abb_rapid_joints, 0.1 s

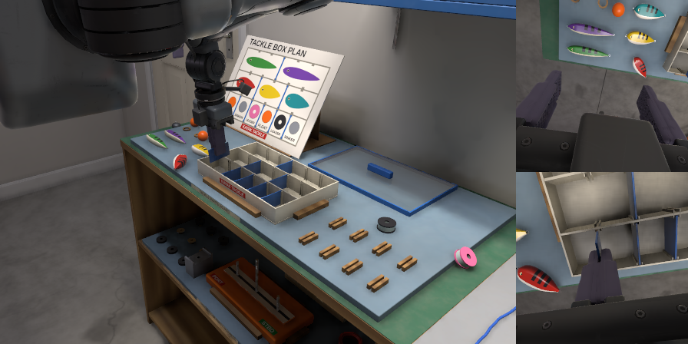R joints 94 -11 -110 93 -71 -4 13, 369 110 94, 12 0 -99, 1 -100 0, 1. L joints -23 126 24 124 -68 25 143, 389 367 288, 0 0 -100, 0 -100 0, 94. Torso joints 567. Base. Camera -153 -692 510, 56 70 -45, 78 -62 1
T_ROB_R: MoveAbsJ [93.6,-10.7,-110.0,92.8,-70.6,-4.2,12.9], vmax, fine, tool0;
T_ROB_R: g_MoveTo 1.3;
T_ROB_L: MoveAbsJ [-22.8,125.8,24.2,123.7,-68.1,25.0,143.2], vmax, fine, tool0;
T_ROB_L: g_MoveTo 94.0;
Set_torso [566.7];
Set_base [0.0,0.0,0.0];

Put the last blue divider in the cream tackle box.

T_ROB_R: MoveAbsJ [93.3,-11.0,-110.6,93.0,-70.3,-5.2,12.9], vmax, fine, tool0;
T_ROB_R: g_MoveTo 0.3;
T_ROB_L: MoveAbsJ [-22.8,125.8,24.1,123.7,-68.1,25.0,143.2], vmax, fine, tool0;
